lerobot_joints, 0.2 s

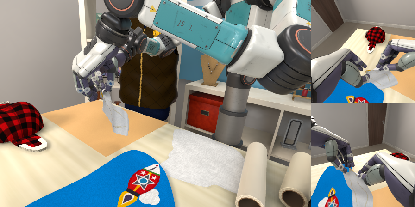R joints 53 8 -70 82 33 -42 76, 545 219 988, -9 68 -73, 98 17 4, 0, tips 14 45 122, 21 52 120, 3 50 124, -13 48 120, -28 50 106. L joints 33 44 -19 94 59 -81 32, 547 278 999, -20 -40 -90, -97 -7 25, 21, tips 15 -30 122, 21 -65 123, 4 -65 123, -12 -65 119, -27 -68 108. Torso joints 502. Camera 481 741 1122, -15 -93 -32, -99 14 6
{"right_j1.pos": 53.5, "right_j2.pos": 8.3, "right_j3.pos": -69.7, "right_j4.pos": 82.5, "right_j5.pos": 33.3, "right_j6.pos": -42.3, "right_j7.pos": 76.5, "right_grip.pos": 0, "right_thumb_x.pos": 14.3, "right_thumb_y.pos": 45.5, "right_thumb_z.pos": 121.7, "right_index_x.pos": 21.1, "right_index_y.pos": 52.1, "right_index_z.pos": 120.3, "right_middle_x.pos": 3.2, "right_middle_y.pos": 49.7, "right_middle_z.pos": 124.0, "right_ring_x.pos": -12.7, "right_ring_y.pos": 47.6, "right_ring_z.pos": 119.6, "right_little_x.pos": -28.1, "right_little_y.pos": 50.2, "right_little_z.pos": 106.2, "left_j1.pos": 32.8, "left_j2.pos": 44.0, "left_j3.pos": -18.6, "left_j4.pos": 94.1, "left_j5.pos": 58.8, "left_j6.pos": -81.2, "left_j7.pos": 32.5, "left_grip.pos": 22, "left_thumb_x.pos": 15.2, "left_thumb_y.pos": -29.5, "left_thumb_z.pos": 122.3, "left_index_x.pos": 21.1, "left_index_y.pos": -65.2, "left_index_z.pos": 123.1, "left_middle_x.pos": 3.8, "left_middle_y.pos": -65.0, "left_middle_z.pos": 123.1, "left_ring_x.pos": -12.1, "left_ring_y.pos": -65.4, "left_ring_z.pos": 119.4, "left_little_x.pos": -27.4, "left_little_y.pos": -68.0, "left_little_z.pos": 108.0, "t1.pos": 502.4}

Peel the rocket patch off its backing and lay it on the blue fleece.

{"right_j1.pos": 53.4, "right_j2.pos": 8.4, "right_j3.pos": -69.7, "right_j4.pos": 82.8, "right_j5.pos": 33.2, "right_j6.pos": -42.4, "right_j7.pos": 76.5, "right_grip.pos": 0, "right_thumb_x.pos": 23.3, "right_thumb_y.pos": 86.0, "right_thumb_z.pos": 90.9, "right_index_x.pos": 19.3, "right_index_y.pos": 29.1, "right_index_z.pos": 108.6, "right_middle_x.pos": 5.8, "right_middle_y.pos": 33.9, "right_middle_z.pos": 114.9, "right_ring_x.pos": -12.6, "right_ring_y.pos": 48.3, "right_ring_z.pos": 119.6, "right_little_x.pos": -28.0, "right_little_y.pos": 50.5, "right_little_z.pos": 106.3, "left_j1.pos": 34.7, "left_j2.pos": 43.1, "left_j3.pos": -20.7, "left_j4.pos": 91.7, "left_j5.pos": 58.9, "left_j6.pos": -83.3, "left_j7.pos": 31.0, "left_grip.pos": 14, "left_thumb_x.pos": 15.8, "left_thumb_y.pos": -36.1, "left_thumb_z.pos": 120.3, "left_index_x.pos": 21.1, "left_index_y.pos": -60.0, "left_index_z.pos": 122.1, "left_middle_x.pos": 3.8, "left_middle_y.pos": -62.4, "left_middle_z.pos": 122.2, "left_ring_x.pos": -12.1, "left_ring_y.pos": -64.0, "left_ring_z.pos": 119.4, "left_little_x.pos": -27.4, "left_little_y.pos": -66.1, "left_little_z.pos": 108.0, "t1.pos": 502.4}
